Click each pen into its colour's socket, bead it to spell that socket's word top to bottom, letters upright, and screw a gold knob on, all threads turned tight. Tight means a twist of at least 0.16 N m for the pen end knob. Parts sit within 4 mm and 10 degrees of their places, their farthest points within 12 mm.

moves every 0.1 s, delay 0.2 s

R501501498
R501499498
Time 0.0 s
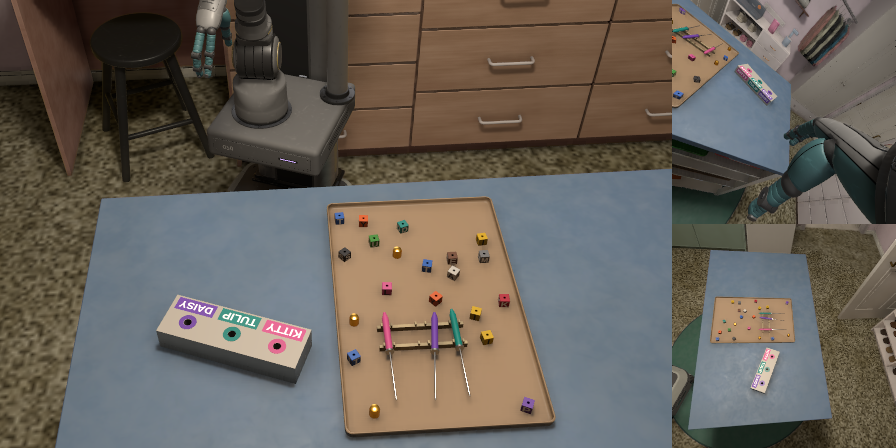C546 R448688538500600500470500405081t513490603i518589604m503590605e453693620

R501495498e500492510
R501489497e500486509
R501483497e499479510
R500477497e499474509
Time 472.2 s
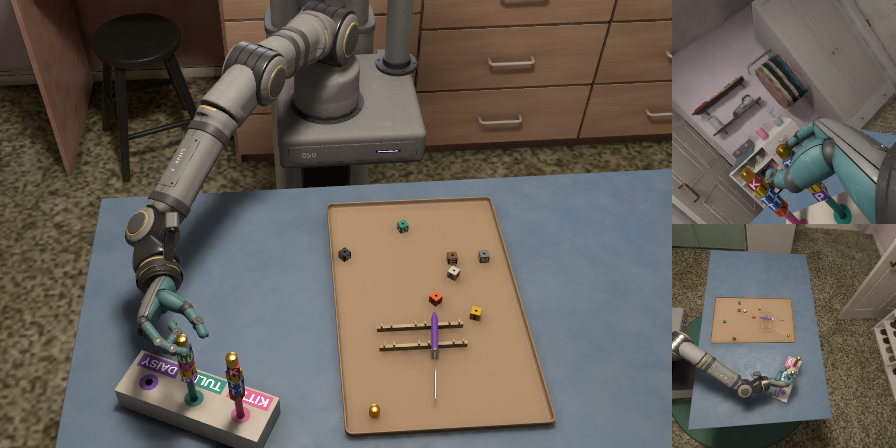C546 R453706400579503439439500421012t513523604i513559605m506537559e466683515

hold
Ri500497500
R500502500
hold
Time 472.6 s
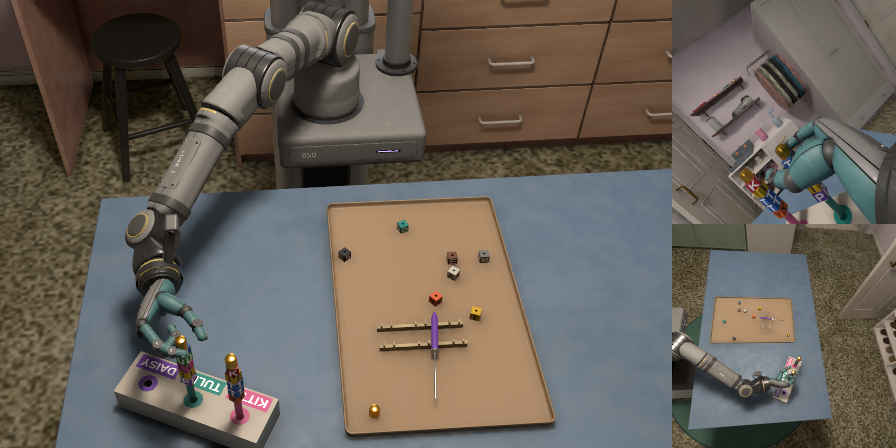C546 R453706399579503439439500421011t513523604i513558605m506537559e466684514

hold
hold
hold
hold
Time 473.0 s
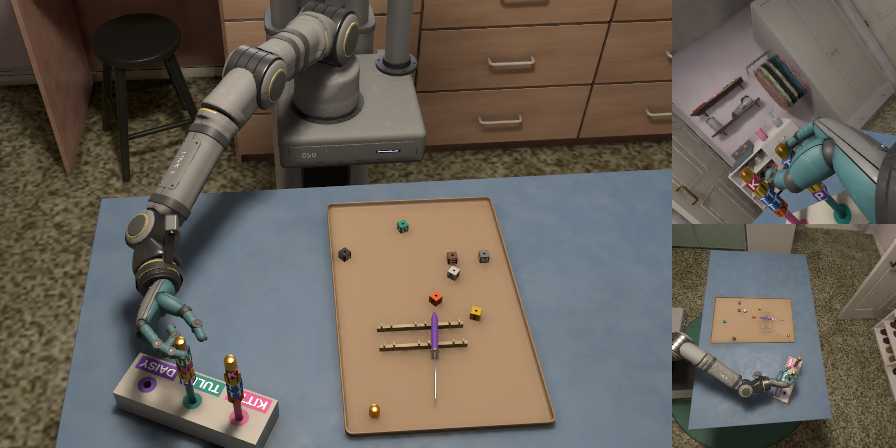C546 R453706399579503439439500421012t513523604i513559606m506537559e466684514

hold
hold
hold
hold
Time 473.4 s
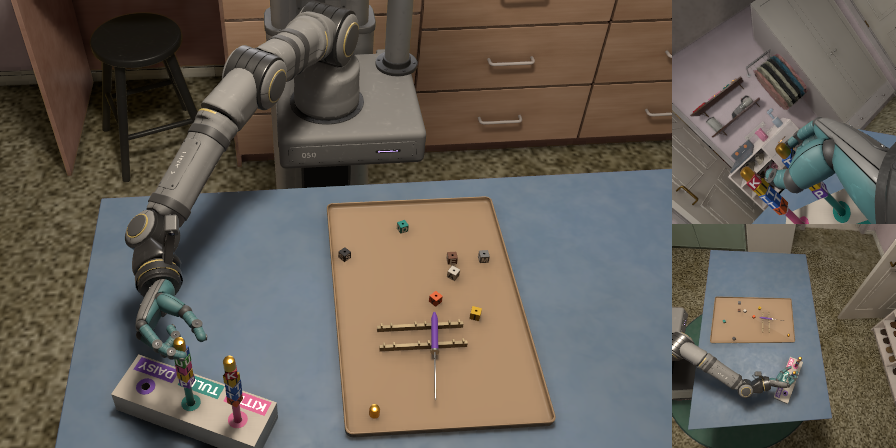C546 R453706399579503439439500421012t513523604i513560606m506537559e466684514

hold
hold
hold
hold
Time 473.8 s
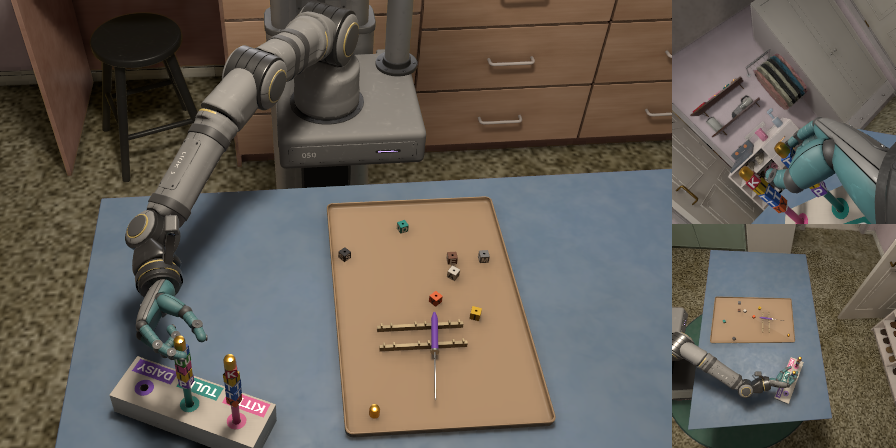C546 R453706399579503439439500421012t513523604i513560606m506537559e466684514

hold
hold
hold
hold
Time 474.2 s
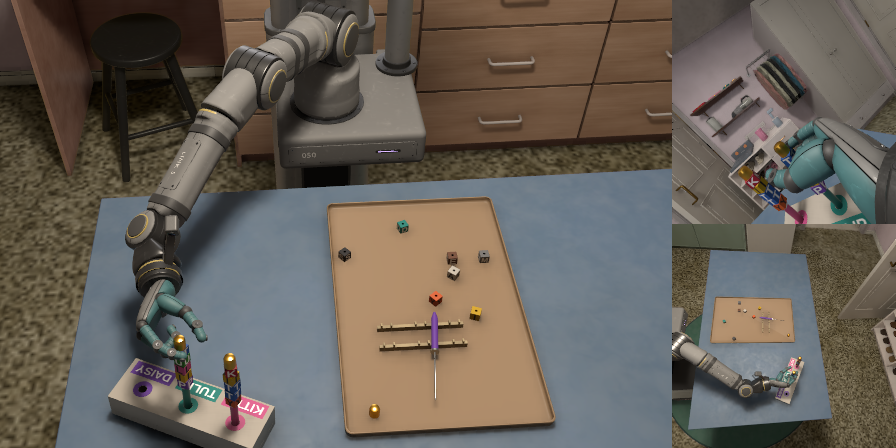C546 R453706399579503439439500421012t513523604i513560606m506537559e466684514

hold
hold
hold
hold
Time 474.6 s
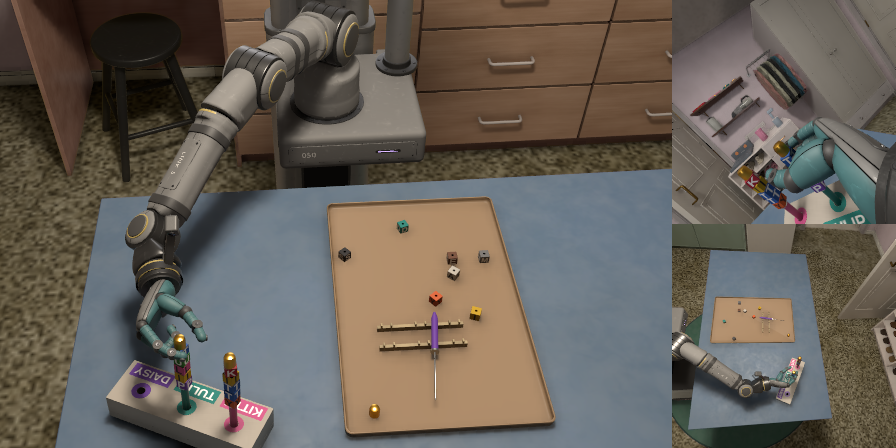C546 R453706399579503439439500421012t513523604i513560606m506537559e466684514

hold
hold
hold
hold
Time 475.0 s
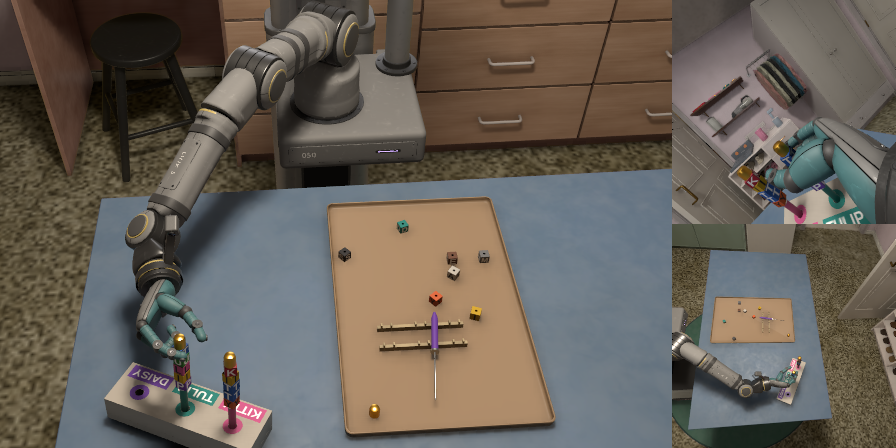C546 R453706399579503439439500421012t513523604i513560606m506537559e466684514

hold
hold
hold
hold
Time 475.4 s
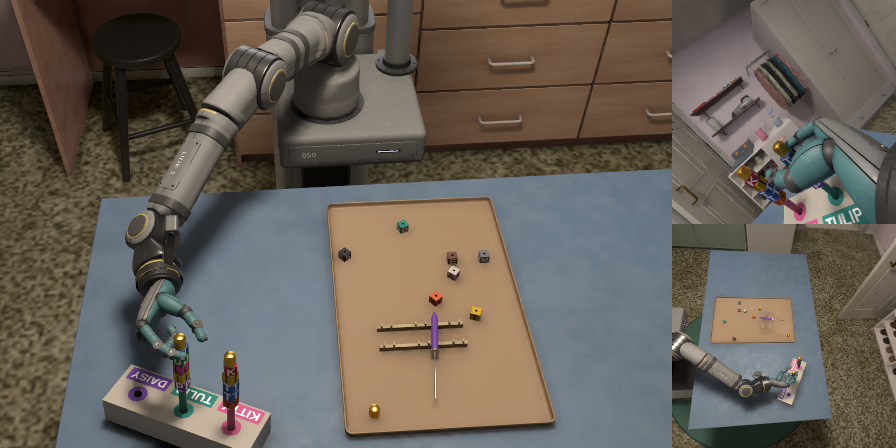C546 R453706399579503439439500421012t513523604i513560606m506537559e466684514

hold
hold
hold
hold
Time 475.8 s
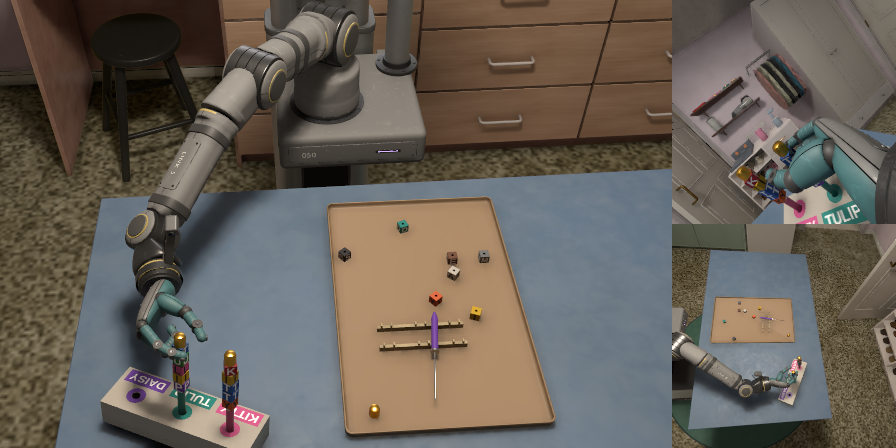C546 R453706399579503439439500421012t513523604i513559606m506537559e466684514

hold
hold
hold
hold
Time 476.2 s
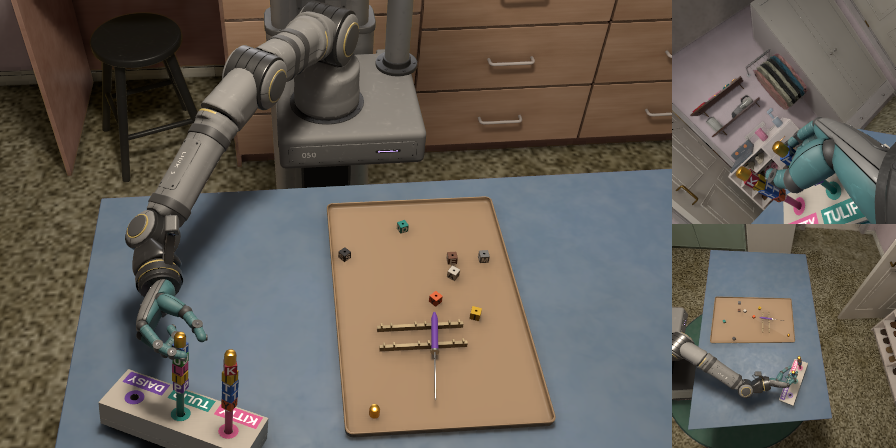C546 R453706399579503439439500421012t513523604i513559606m506537559e466684514

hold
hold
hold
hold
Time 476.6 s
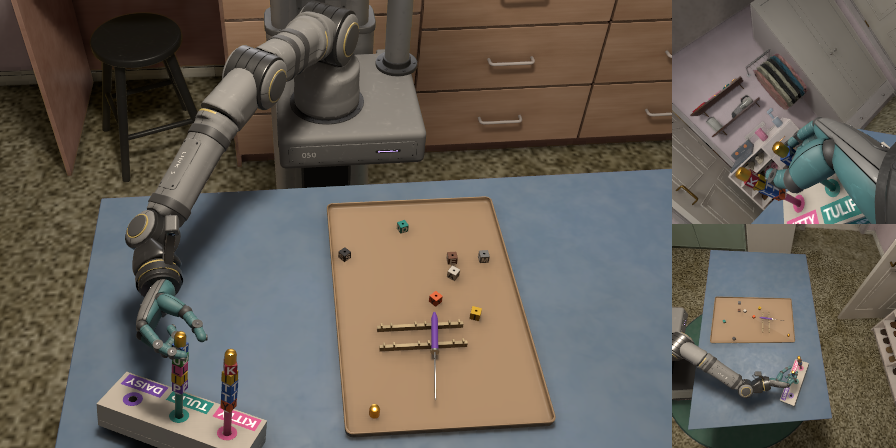C546 R453706399579503439439500421012t513523604i513559606m506537559e466684514

Rt500499500m500500502
hold
hold
Ri500495499m499500502
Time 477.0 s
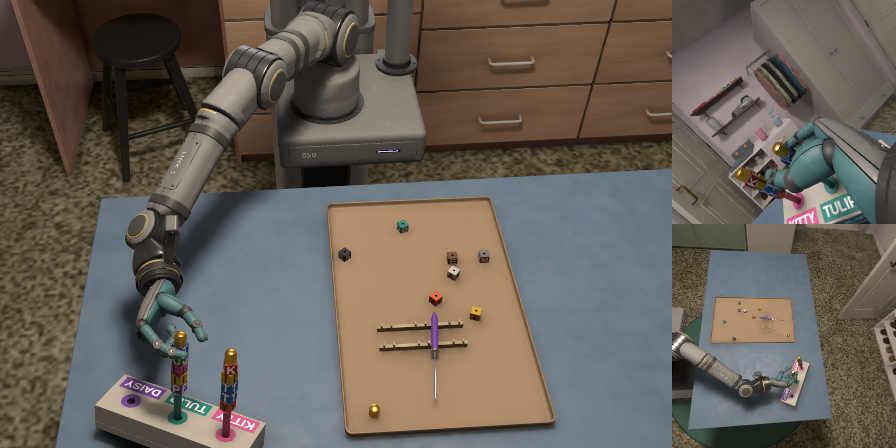C546 R453706399579503439439500421012t513523604i513559606m506537560e466684514

hold
Ri500495499
hold
hold
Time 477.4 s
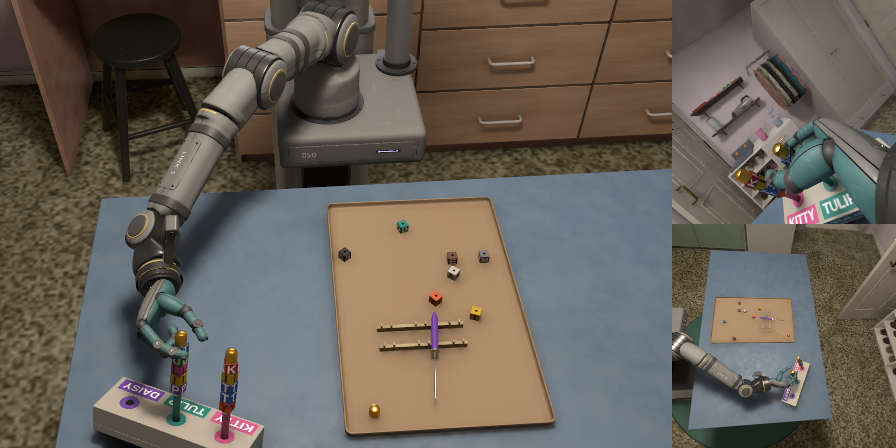C546 R453706399579503439439500421012t513522604i513557605m505536562e466684514

Ri500495499
hold
hold
Ri500496500m501501500
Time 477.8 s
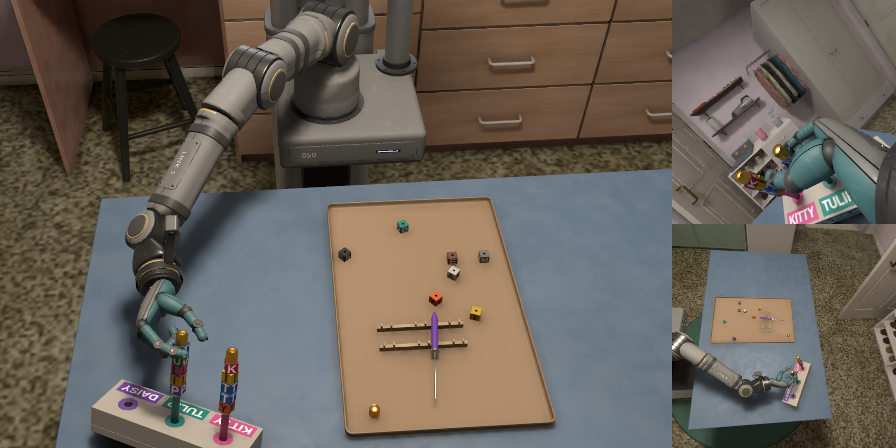C546 R453706399579503439439500421011t513522604i513556605m505536562e466684514

Ri500497500
R500501500
hold
hold
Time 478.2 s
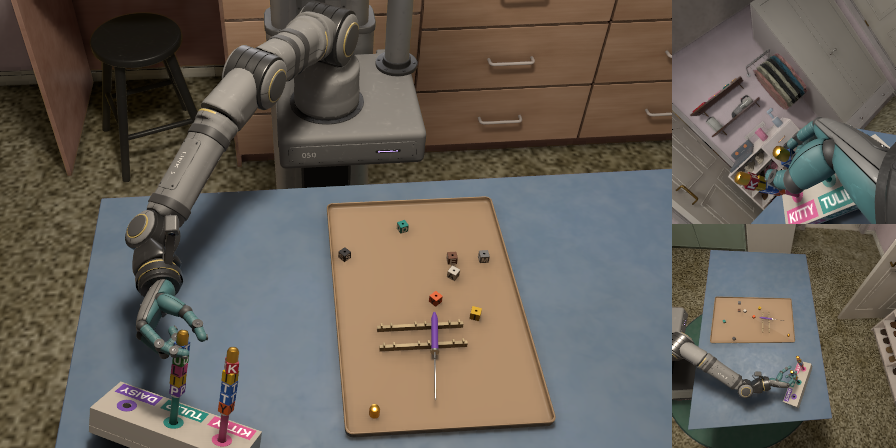C546 R453706399579503439439500421011t513522604i513555606m506537562e466684514

Rm500499500
Ri500498499
hold
hold
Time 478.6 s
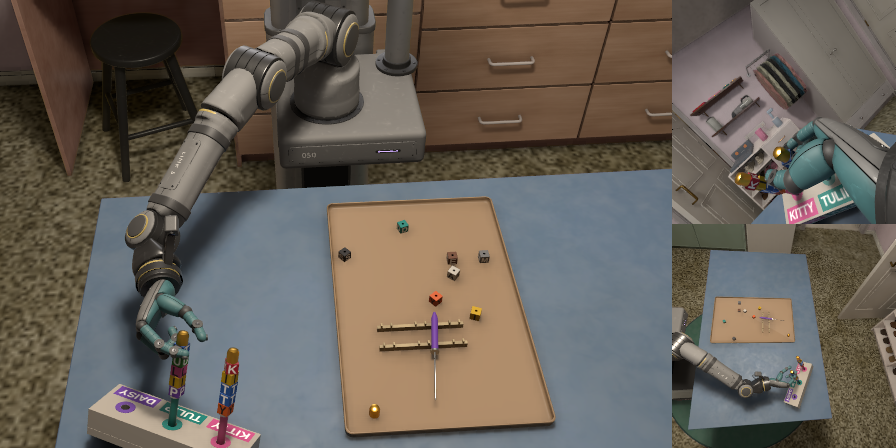C546 R453706399579503439439500421011t513522604i513555606m506537562e466684514

Rm499500500
hold
hold
hold
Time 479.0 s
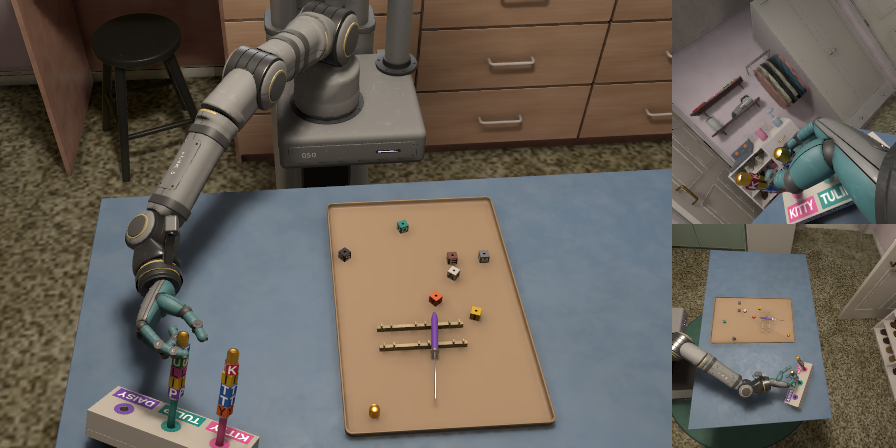C546 R453706399579503439439500421011t513522604i512555605m505536562e466684514

Ri501499500
hold
Ri500499500m500501500
hold
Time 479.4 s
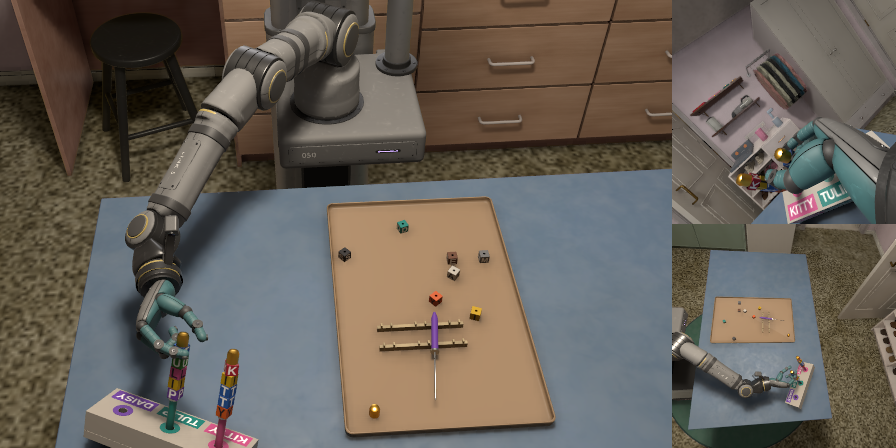C546 R453706399579503439439500421011t513522604i513556605m505536562e466684514

hold
Rm500499500
hold
Ri500497499
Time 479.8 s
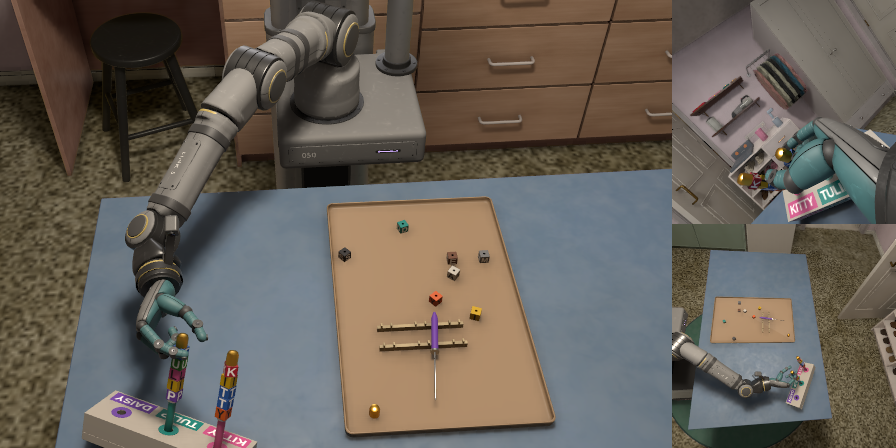C546 R453706399579503439439500421012t513522604i513557606m505537562e466684514

hold
hold
hold
hold
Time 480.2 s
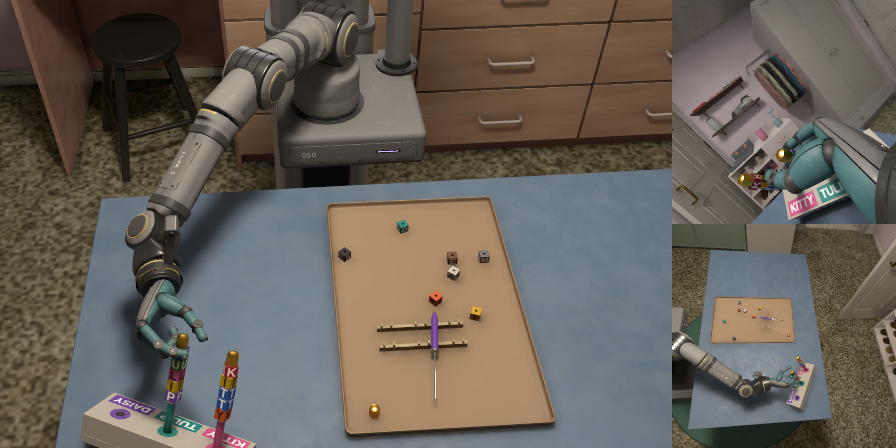C546 R453706399579503439439500421011t513522604i513556605m505536562e466684514

hold
Ri500499500
hold
hold
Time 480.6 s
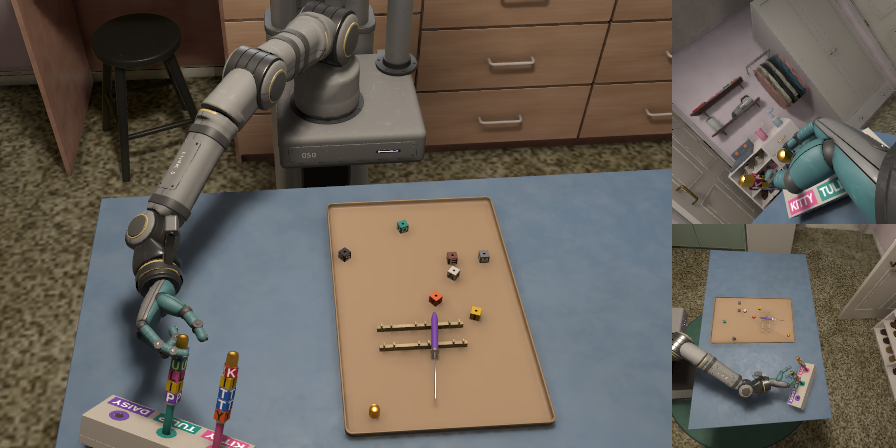C546 R453706399579503439439500421011t513522604i513555605m505536562e466684514

hold
hold
hold
hold
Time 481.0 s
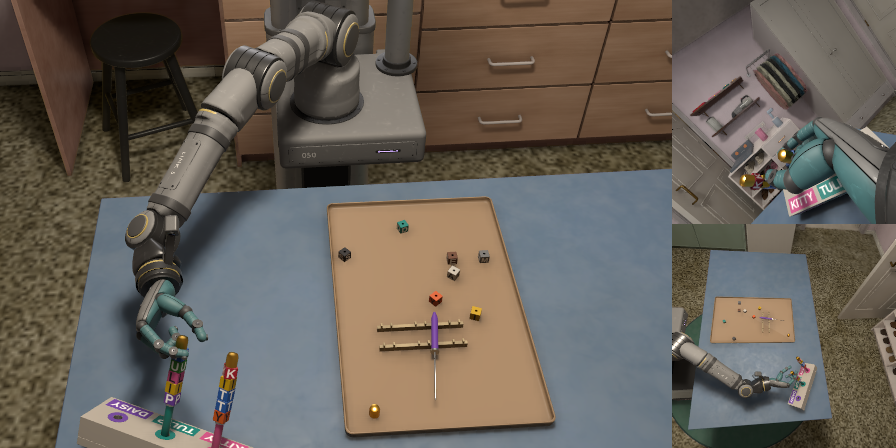C546 R453706399579503439439500421011t513522604i513556605m505536562e466684514

hold
hold
hold
hold
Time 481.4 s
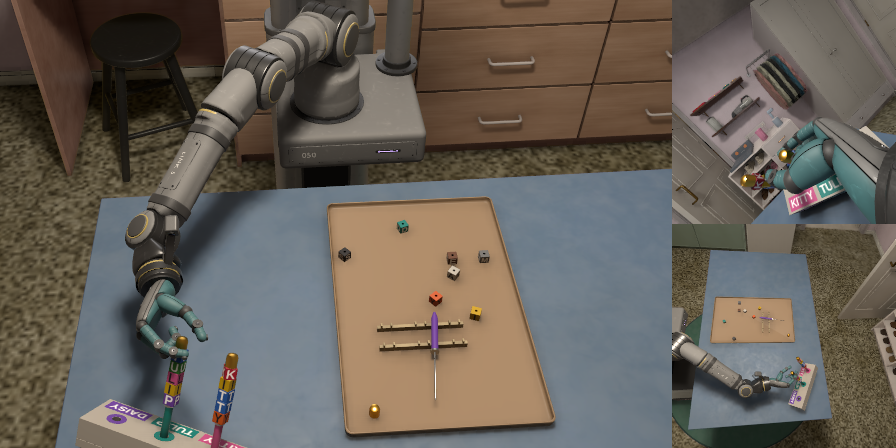C546 R453706399579503439439500421011t513522604i513556605m505536562e466684514

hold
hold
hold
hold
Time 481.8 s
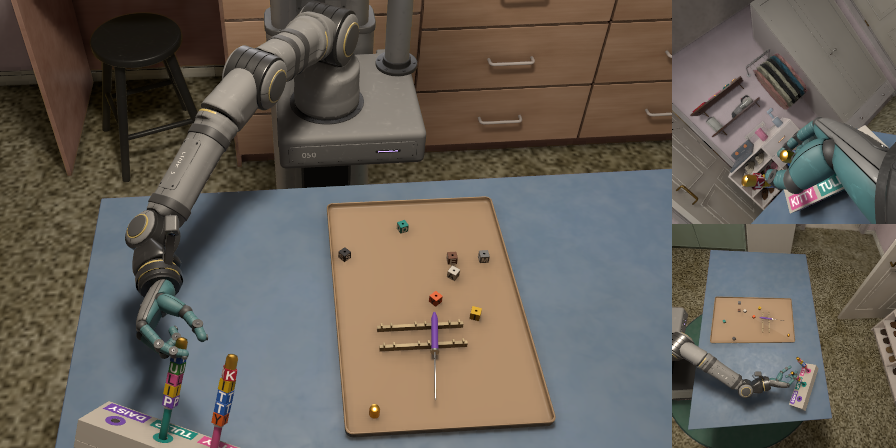C546 R453706399579503439439500421011t513522604i513556605m505536562e466684514

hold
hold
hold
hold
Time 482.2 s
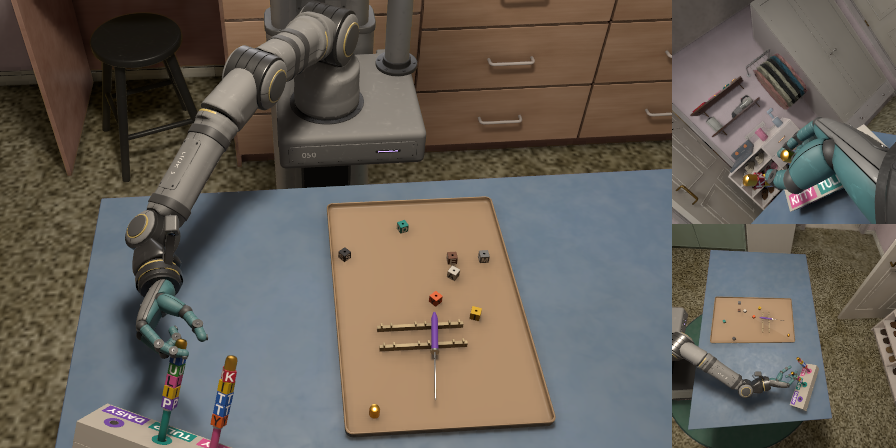C546 R453706399579503439439500421011t513522604i513556605m505536562e466684514

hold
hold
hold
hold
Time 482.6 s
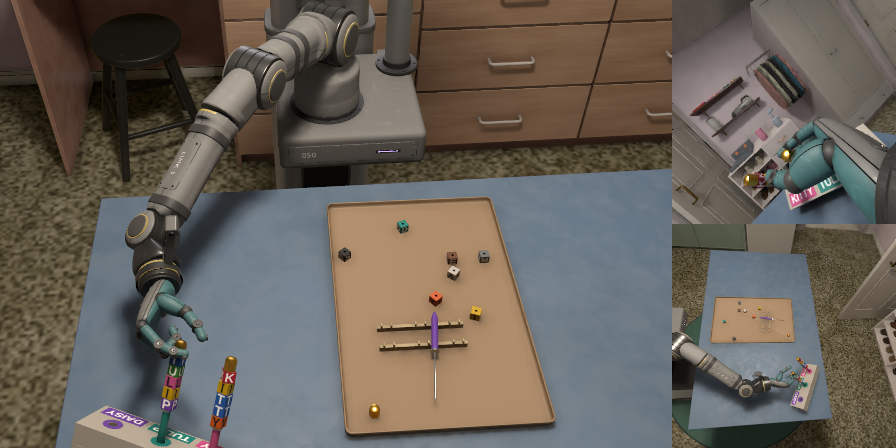C546 R453706399579503439439500421011t513522604i513556605m505536562e466684514

R499501501498502502500t500501501i500499500
R499500501496504504500t500503499i500496499
R498500502494507506500t500507498i501492498m500500498
R497501502492509507500t500501500i500499500m500501500
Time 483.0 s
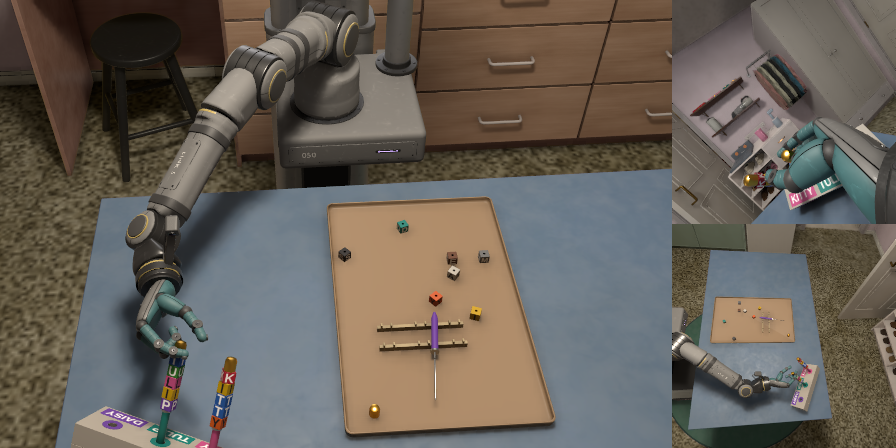C546 R453706399578503438438499421011t513523605i513556605m505536562e466684514

R496501502491510508500
R496503502490511509500i499503501m500500501
R496504502489511510500
R497504502489512510500
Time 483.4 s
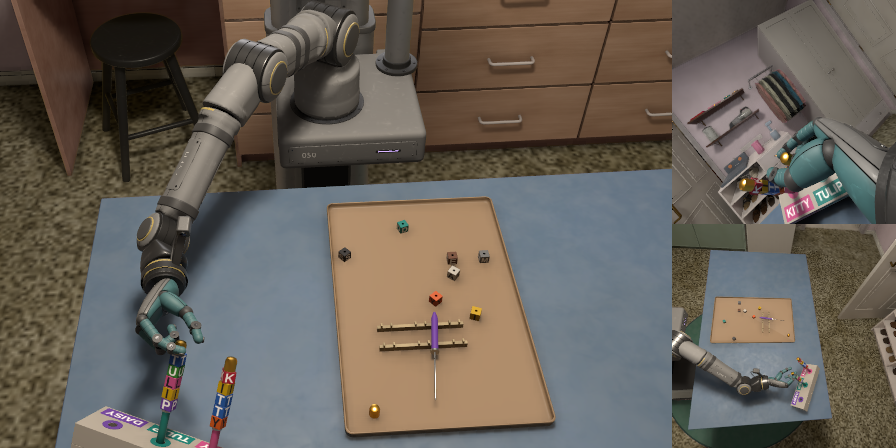C546 R452706399572503431432487428009t513525604i513555605m505537562e467681515

R498504501489511510500
R498504501489512509500
R498503501489511509500i500498499
R498504502489511509500
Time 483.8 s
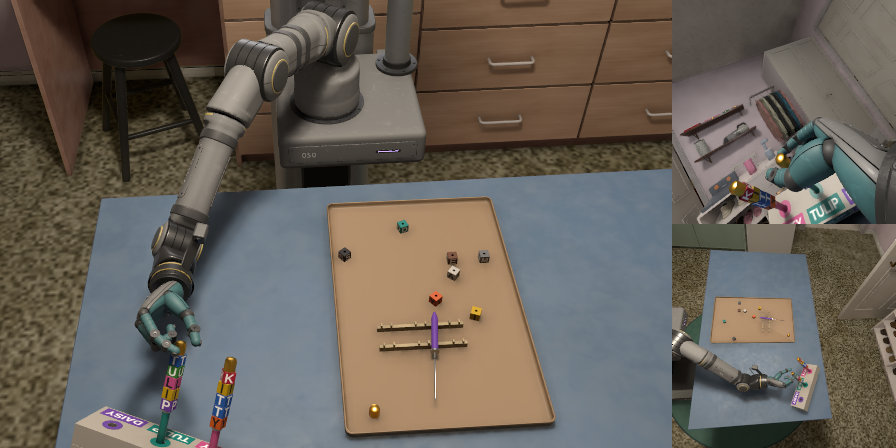C546 R450707400563502422426471440010t513524605i512556606m505536562e467681515

R498504502489511509500
R498504502489510509500
R499503501491509507500i500498500
R499503501493507506500
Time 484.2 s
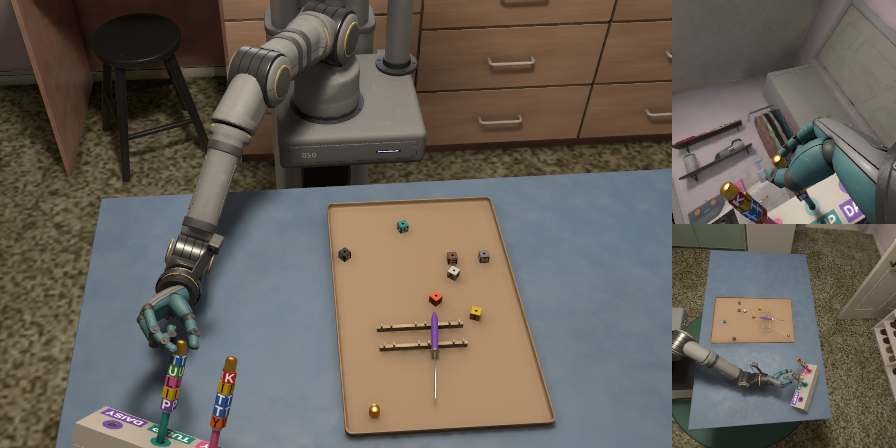C546 R450707400553497415423457453009t513524605i513555605m505536562e468683514

hold
hold
hold
hold
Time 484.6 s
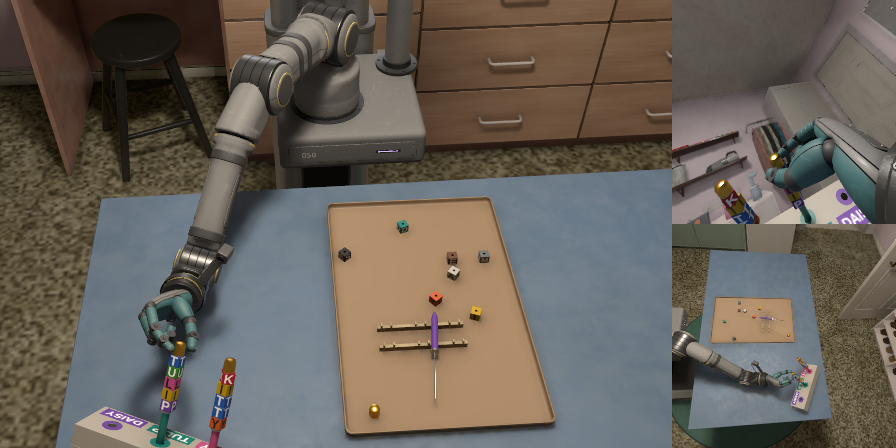C546 R449708400547494412422450462009t513524605i512556606m505536562e469686513

R501500499i501497499
R501500497
hold
R501500498
hold
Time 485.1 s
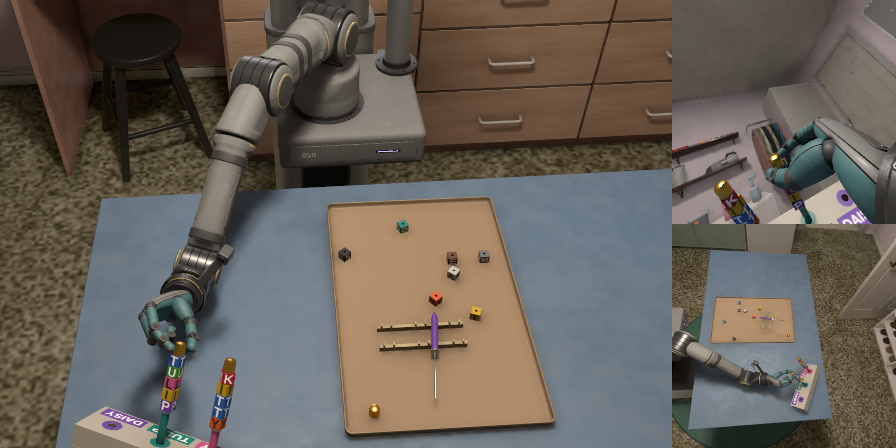C546 R449708400547494412422449463009t513524605i513555605m505536562e469687512

Ri500497500
Rt500505500i499500500
hold
Rt500505500
Rt500505500i501499500
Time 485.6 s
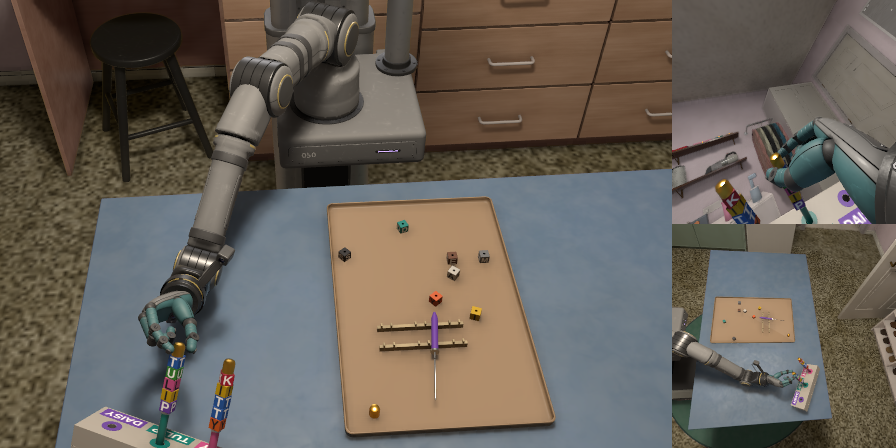C546 R449708399547494412422449463008t513525605i512556606m505536562e469687512

Rt500504500
Rt500505500
Rt500505500
Ri500496499
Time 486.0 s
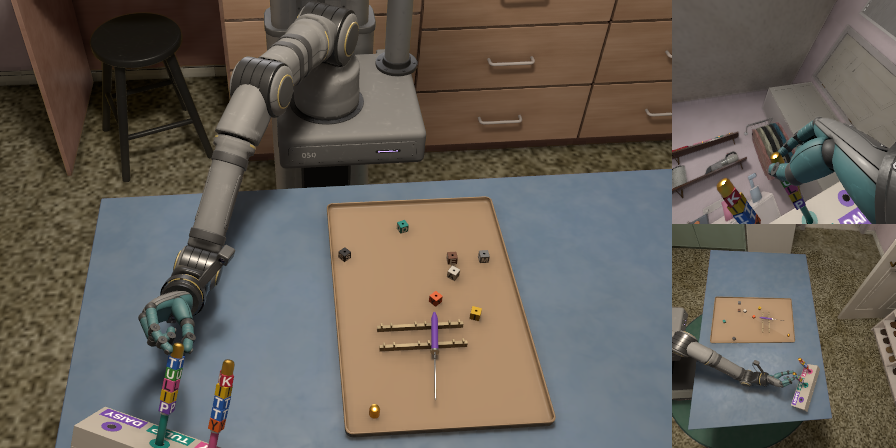C546 R449708399547494412422449463003t513531605i513558606m505536562e469687512

Rt500507497i501487497m500500499
Rt502515492i503478493m500500497
Rt503521488i505473489
Rt503521489i505475490m500500497
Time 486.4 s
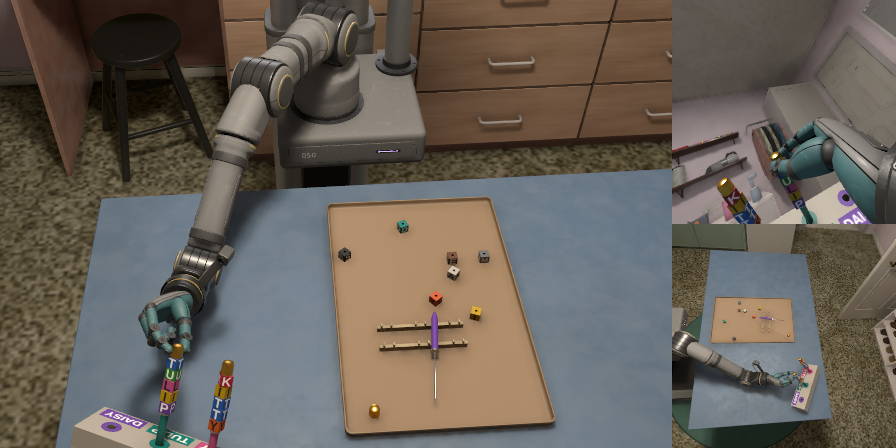C546 R449708399547494412422449462000t513535604i512557606m505536562e469687512

Rm500500497
hold
Rm500500497
hold
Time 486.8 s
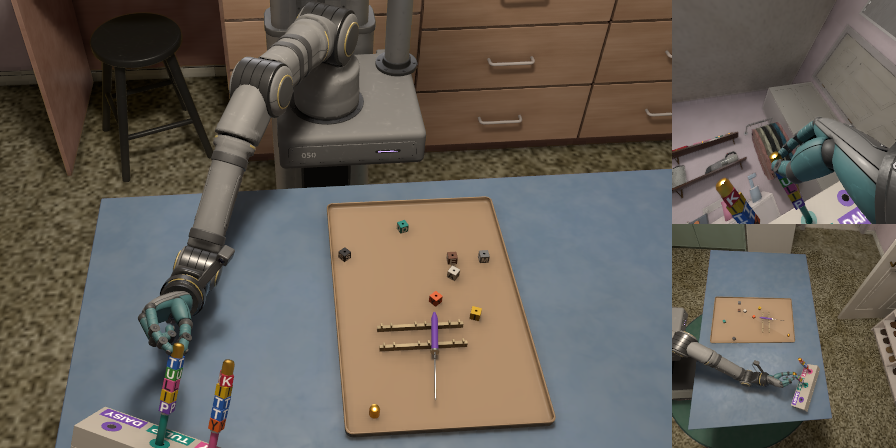C546 R449708399546494412422449463000t512536603i512555605m505537558e469687512

hold
R502500503m500500498
R503500507
R504500509
R505499510t504520490m500501499
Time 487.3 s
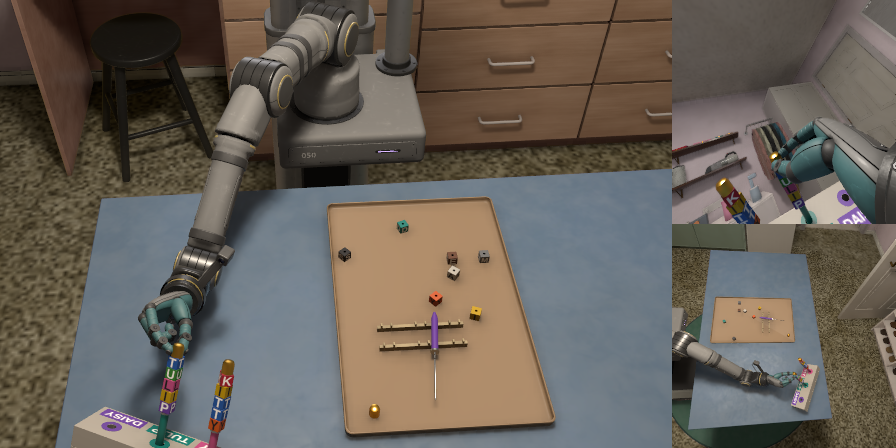C546 R449708399546494412422449463000t512536603i512555605m505537555e469687512

R505498511
R505498511
hold
R503501504t503512494i503485493
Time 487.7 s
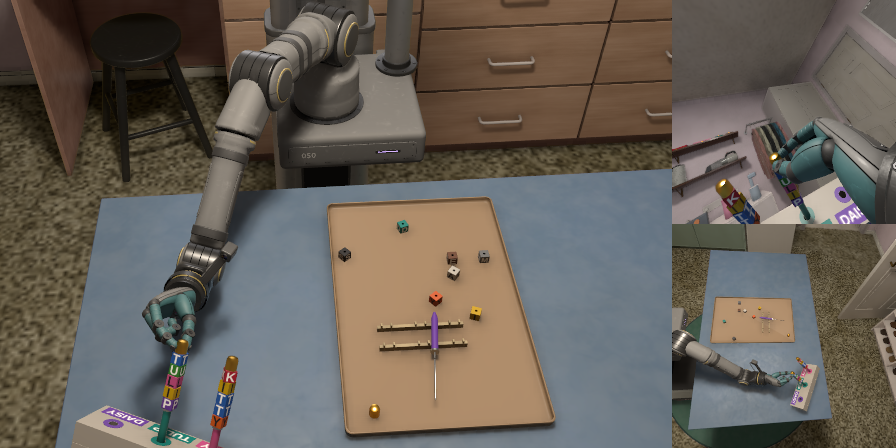C546 R450708402546494412422450462000t510537603i513554605m505537553e469684513

Rt503513494i503484493
Rt501495504i499501502m500499509
Ri496502502
Ri496500501
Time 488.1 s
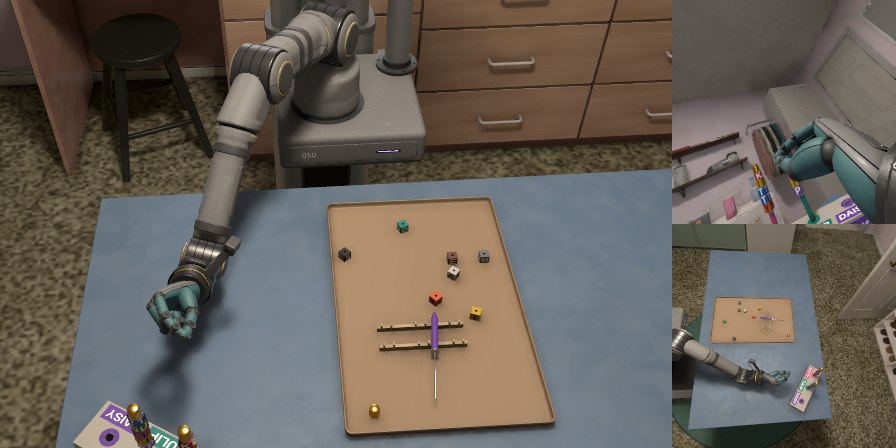C546 R451708404547494412422449463000t512543601i518547604m505537553e469682514

Ri499495500
Rt500499500i500494500
Ri500494499
Rt501509497i501490496
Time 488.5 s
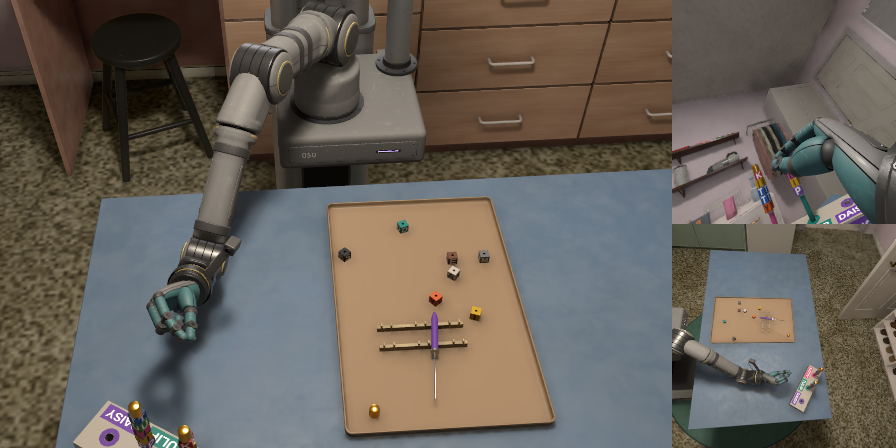C546 R451708404547494412422449463000t513537605i514549606m505536562e469682514

Rt502515494i503486494m500500497
Rt501508497i501493497
Rt501504499i500496499
Rt501503499i499497499m500500497
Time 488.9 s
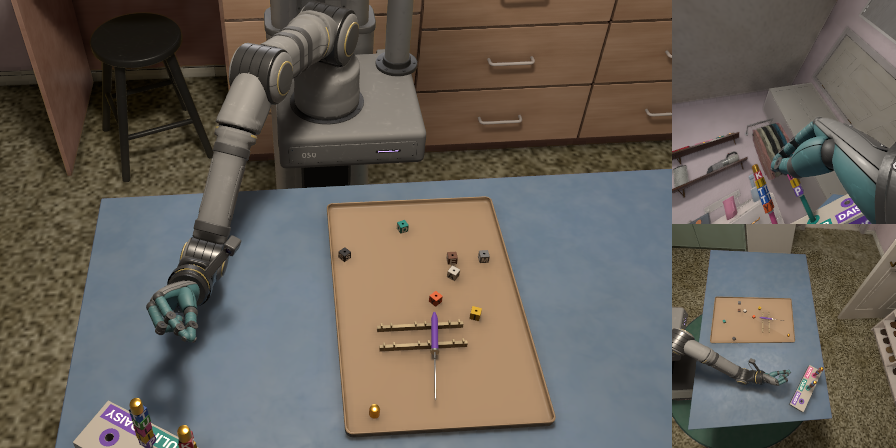C546 R451708404547494412422449463000t512537605i514544605m505537561e469682514

hold
Rt501504498
hold
hold
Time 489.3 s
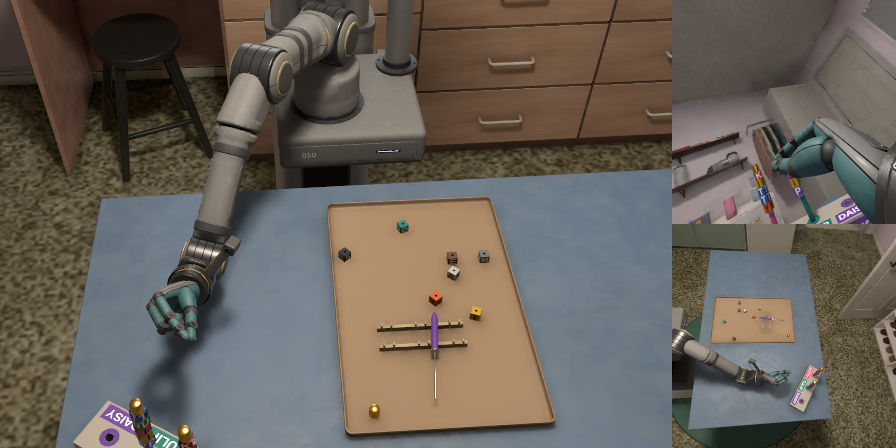C546 R451708404547494412422449463000t512536605i514545606m505537557e469682514

hold
Ri501497499
hold
Rt501503499
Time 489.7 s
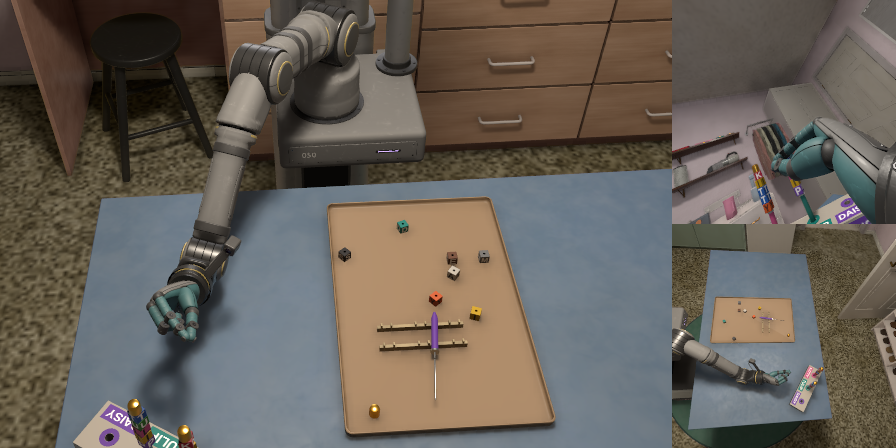C546 R451708404547494412422449463000t512536604i514545606m505537557e469682514

hold
hold
hold
hold
